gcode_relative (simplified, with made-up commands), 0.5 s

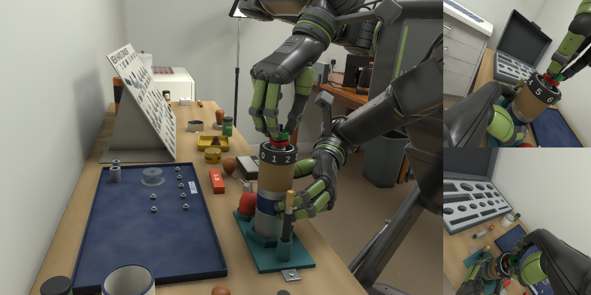R 521 25 197, 1 0 -100, 100 3 1, 19, tips 15 29 124, 24 63 125, 7 63 125, -10 42 56, -22 41 51. L 519 24 75, 90 -23 -37, -25 -97 0, 47, tips 15 -16 124, 24 -79 126, 6 -79 125, -10 -43 56, -22 -42 50. Base. Camera 859 405 350, -49 -80 -35, -86 51 3

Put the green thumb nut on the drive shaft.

T1 G91 G1 X0.2 Y-0.1 Z-0.3 A0.3 B0.0 C-56.5 S4.3
T1 M100 (ring) 0.4 1.1 -1.2
T2 G91 G1 X0.1 Y0.5 Z-0.1 A0.0 B0.0 C0.0 S32.6
